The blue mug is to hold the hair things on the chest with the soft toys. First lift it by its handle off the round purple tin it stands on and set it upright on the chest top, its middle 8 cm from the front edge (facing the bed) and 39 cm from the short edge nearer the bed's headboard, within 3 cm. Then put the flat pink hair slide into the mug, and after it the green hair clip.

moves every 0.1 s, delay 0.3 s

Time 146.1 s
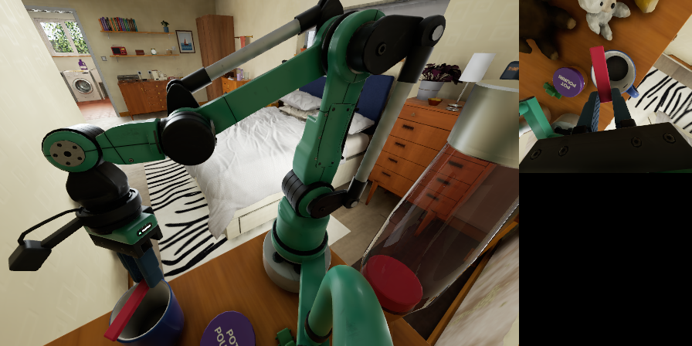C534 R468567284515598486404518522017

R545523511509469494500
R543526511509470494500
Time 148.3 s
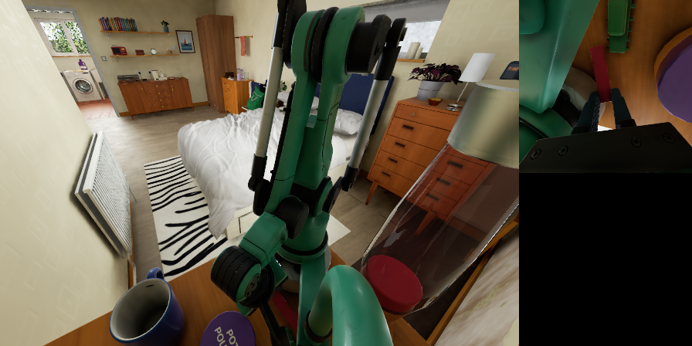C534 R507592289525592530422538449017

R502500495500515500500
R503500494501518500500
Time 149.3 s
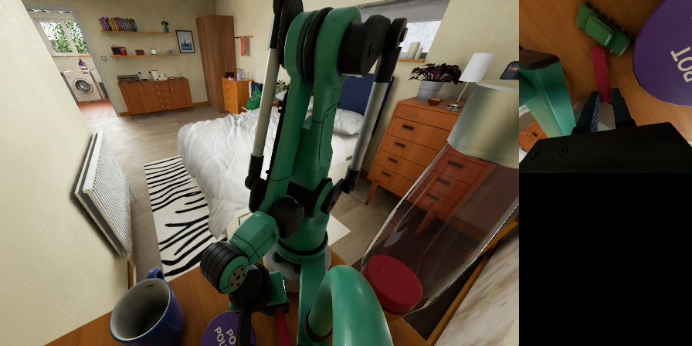C534 R509593281538592508407537507017

R500500495500508501500
R500500498500503500500
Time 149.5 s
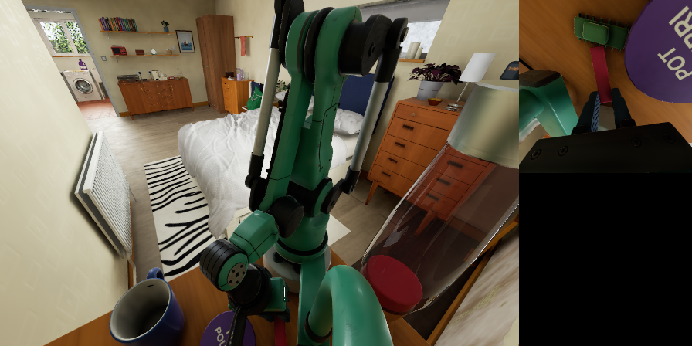C534 R509593279538593503409536519017

hold
hold
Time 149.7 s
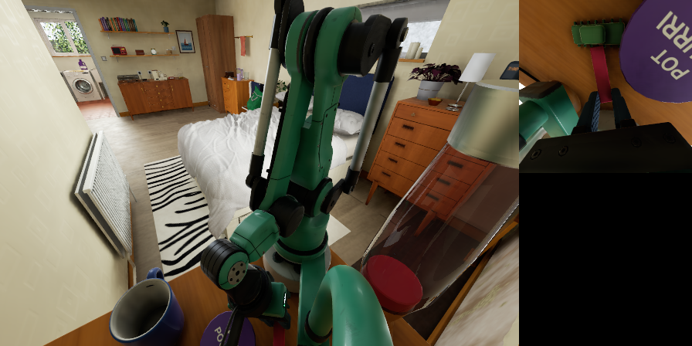C534 R509593278537593500410536525017

hold
R500496501
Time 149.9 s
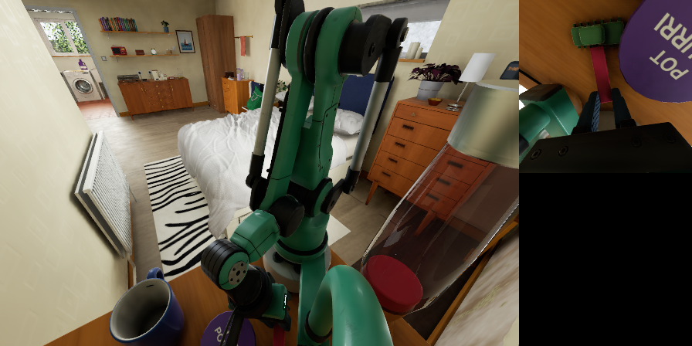C534 R509593278537593499410536526017

R500491502
R500484503
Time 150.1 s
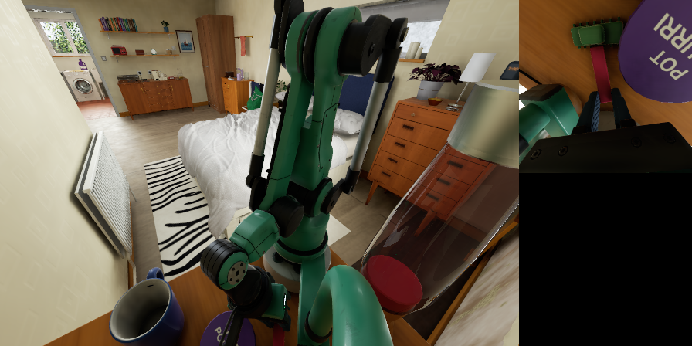C534 R509593278537593499410536526017

R499477503501499501500
R494469503502496501500
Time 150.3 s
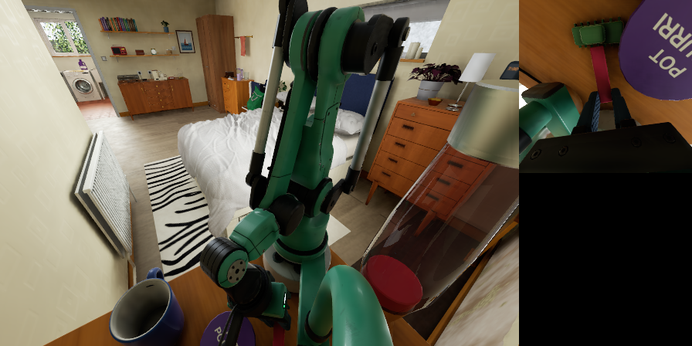C534 R509591278537593500410536526017

R488463503504493502500
R479461503507490504500
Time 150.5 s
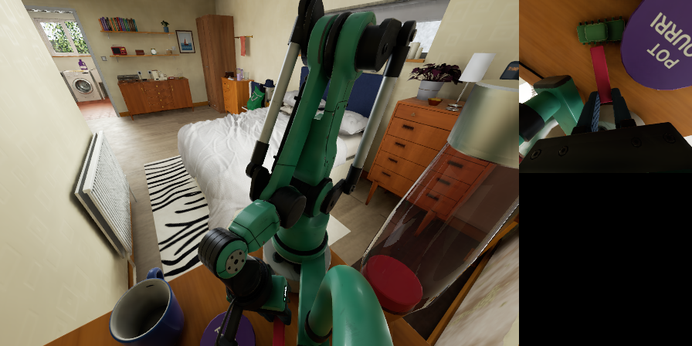C534 R509586279537593500410535525017

R468463503510485505500
R457468502512480507500
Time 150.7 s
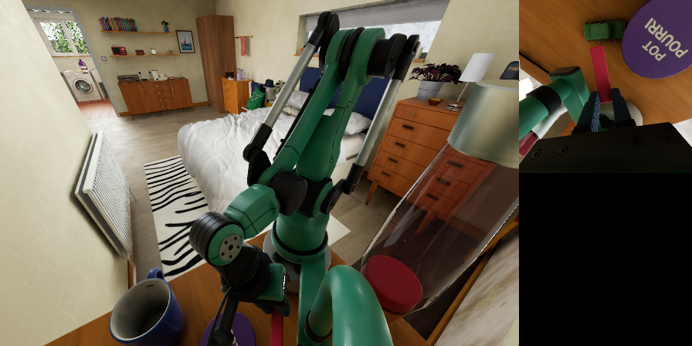C534 R506578279535593505408533522017

R448473502514476510500
R443481502515475513500
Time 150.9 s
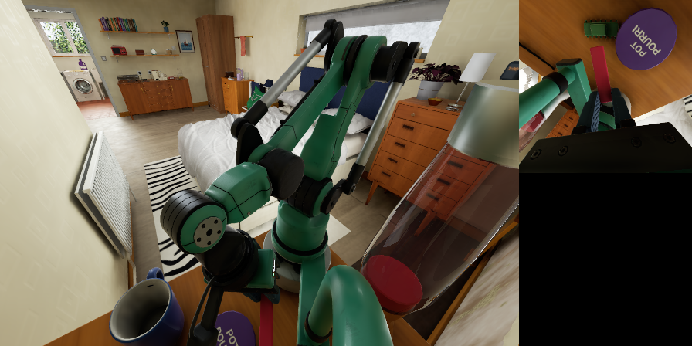C534 R500570280531594515405529514017

R441489501514475514500
R442495500513476515500
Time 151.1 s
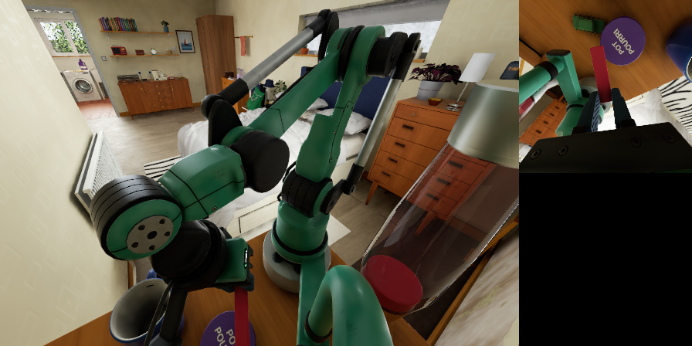C534 R488563281521593529402522500017

R448500500511479514500
R461502499508484511500
